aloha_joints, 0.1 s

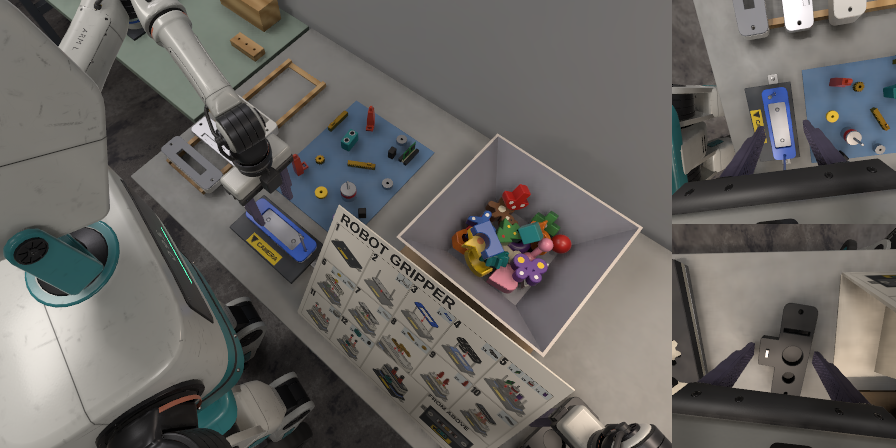R joints 96 61 -123 65 -75 67 -4, 493 -524 24, 0 0 -100, -6 100 0, 107. L joints 108 39 -116 131 -89 70 11, 320 140 97, -1 0 -100, 97 23 -1, 70. Torso joints 365. Base. Camera 235 -312 900, 19 38 -90, 83 -56 -7
[1.879, 0.684, -2.023, 2.283, -1.545, 1.222, 0.200, 0.55, 1.681, 1.063, -2.146, 1.132, -1.302, 1.169, -0.065, 0.84, 0.365, 0.000, 0.000, 0.000]

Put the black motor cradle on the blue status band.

[1.879, 0.684, -2.023, 2.282, -1.545, 1.222, 0.199, 0.55, 1.663, 1.055, -2.144, 1.121, -1.298, 1.154, -0.063, 0.84, 0.365, 0.000, 0.000, 0.000]
